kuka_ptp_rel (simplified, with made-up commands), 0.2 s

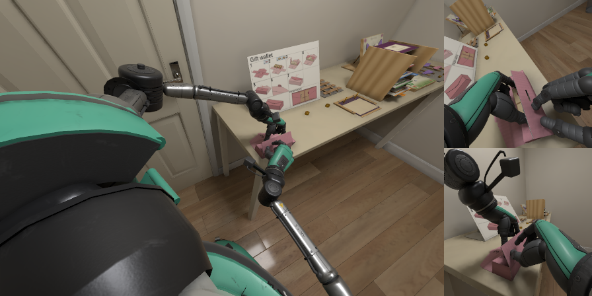R joints 32 1 -71 83 -56 -50 125, 490 213 67, 56 64 -53, 81 -27 52, 4, tips 17 34 124, 16 62 125, 6 44 75, -9 40 66, -22 39 60. L joints 85 60 -101 92 86 -35 15, 551 232 40, -11 -16 -98, -94 35 5, 50, tips 15 -4 127, 15 -92 127, 6 -44 66, -10 -42 59, -22 -41 53. Torso joints 264. Base. Head 45 45. Camera 101 57 515, 43 50 -75, 70 -71 -7

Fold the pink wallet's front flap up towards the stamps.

R: PTP_REL {A1 -0.12, A2 -0.03, A3 0.10, A4 0.00, A5 0.13, A6 0.01, A7 0.22}
R: GRIP(8.4)
R: SET_thumb({thumb_x -1.0, thumb_y -1.3, thumb_z -0.2})
L: GRIP(50.1)
L: SET_thumb({thumb_x 0.1, thumb_y 5.0, thumb_z -0.8})
L: SET_index({index_x 0.1, index_y -5.7, index_z -1.0})
L: SET_middle({middle_x 0.0, middle_y 0.5, middle_z -1.8})
